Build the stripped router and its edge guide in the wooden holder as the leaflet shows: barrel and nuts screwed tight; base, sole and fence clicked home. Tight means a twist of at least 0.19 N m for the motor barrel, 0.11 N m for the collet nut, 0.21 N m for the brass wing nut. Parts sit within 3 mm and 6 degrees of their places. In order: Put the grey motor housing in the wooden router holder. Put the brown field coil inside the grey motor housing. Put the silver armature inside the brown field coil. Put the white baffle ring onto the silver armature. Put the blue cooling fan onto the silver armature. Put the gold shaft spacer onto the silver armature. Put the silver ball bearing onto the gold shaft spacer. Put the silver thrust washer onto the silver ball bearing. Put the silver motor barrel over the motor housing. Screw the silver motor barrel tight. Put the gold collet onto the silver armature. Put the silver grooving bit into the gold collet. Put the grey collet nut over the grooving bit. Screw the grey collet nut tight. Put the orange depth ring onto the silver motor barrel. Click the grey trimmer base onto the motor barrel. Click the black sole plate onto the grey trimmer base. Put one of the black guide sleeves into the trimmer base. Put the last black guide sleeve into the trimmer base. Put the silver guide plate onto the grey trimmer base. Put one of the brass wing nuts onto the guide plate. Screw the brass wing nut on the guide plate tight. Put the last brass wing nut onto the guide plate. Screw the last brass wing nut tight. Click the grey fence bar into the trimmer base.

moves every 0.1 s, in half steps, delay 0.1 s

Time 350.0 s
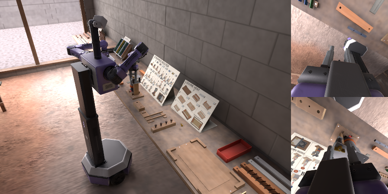C532 R467728702500600499407500538043e491633632 L385726787500600500572500430034e313672744

R500500500500350500500
R500500500500350500500
R500500498500348502500
R500498498498348502500e510510497
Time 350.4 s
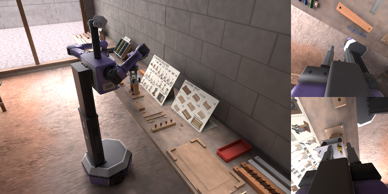C532 R467728702500600500409500458043e493636632 L385726787500600500572500430034e313672744

R500498500498348502500
R502500500500350500500
R500500500500350500500
R500500500500352500500
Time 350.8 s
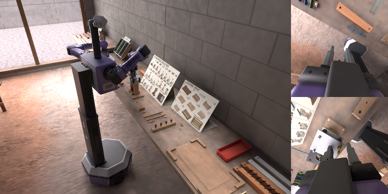C532 R467728702500600499479499402043e495638632 L385726787500600500572500430034e313672744

R500500500500362502500
R500500500498380502500e502504500
R500500500498416500500
hold
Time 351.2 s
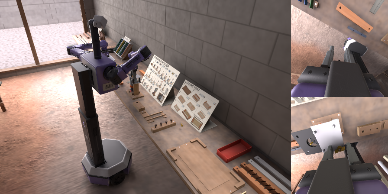C532 R467728702500600499550500413043e497640631 L385726787500600500572500430034e313672744

R500500498500480500500
hold
hold
hold
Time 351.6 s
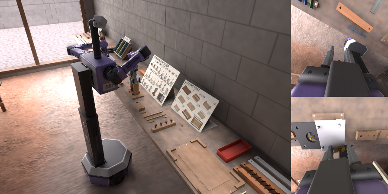C532 R467728702500600499561499421043e496639631 L385726787500600500572500430034e313672744

R500500500500502500460
R500500500500502500460
R500500500500502500469
R500500500500506500500
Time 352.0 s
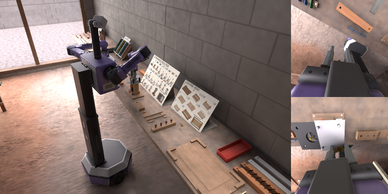C532 R467728702500600499561499421031e496639631 L385726787500600500572500430034e313672744

R500500500500534500500
R500500500500568500500
R500500500500604500500
R500500500502628498500
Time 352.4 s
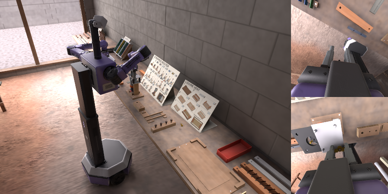C532 R467728702500600499543499410031e496639631 L385726787500600500572500430034e313672744

R500500500502640498500e492488501
R500500500502646498500
R500500500500650498500
R500500500500650498500
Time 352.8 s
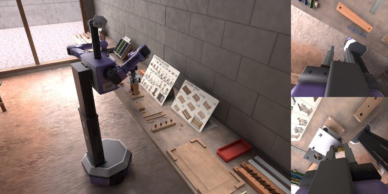C532 R467728702500600499469499405031e495638631 L385726787500600500572500430034e313672744

R500500502500652498500e486484504
R500500502500650498500
R500500502500652498500
R500500502500650498500
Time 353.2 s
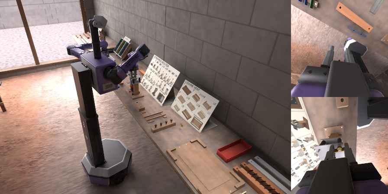C532 R467728702499600499409499458031e494636632 L385726787500600500572500430034e313672744

R502500502500650498500e482482504
R502500500499650496500
R500500500499652496500
R502500500499652496500
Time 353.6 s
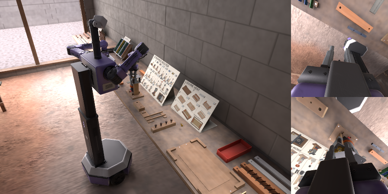C532 R467728702499600499404499528031e492634632 L385726787500600500572500430034e313672744

R502500502500650498500e475478508
R502500502500650498500
R502500500500650498500
R502500500498652498500
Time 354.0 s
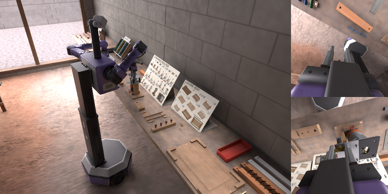C532 R467728702499600500464500593031e489631633 L385726787500600500572500430034e313672744

R500500500498652498500e465476509
R502500500498650498500
R500500500498638498500
R500500500498620498500
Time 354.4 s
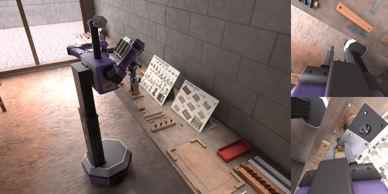C532 R467728702500600500544500590031e484627634 L385726787500600500572500430034e313672744

R500500500498584498500
hold
hold
hold
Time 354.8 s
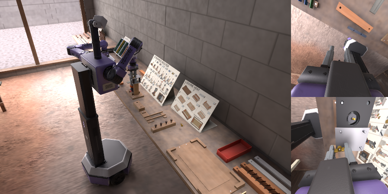C532 R467729702500600500578500562031e480625635 L385726787500600500572500430034e313672744

hold
hold
R500500500500500500512
R500500500500494500500
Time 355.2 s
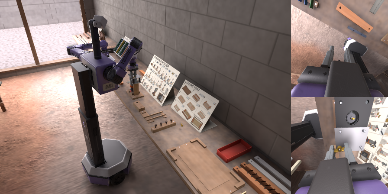C532 R467729702500600500579500561036e480625635 L385726787500600500572500430034e313672744

R500500498500466500500
R500500498500432500500
R502500498500396500500e523514495
R502500500498374500500
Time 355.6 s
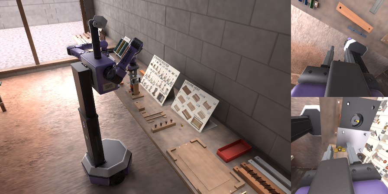C532 R467728702500600500565500576043e481626635 L385726787500600500572500430034e313672744

R502500500498360500500
R500500500498352502500
R500500500500350502500
R500500500500350502500e523520493
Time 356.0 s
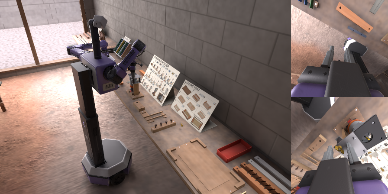C532 R467729702500600499495501600043e486629634 L385726787500600500572500430034e313672744

R500500500500350502500
R500500500500350500500
R500500500500350500500
R500500500500350500500
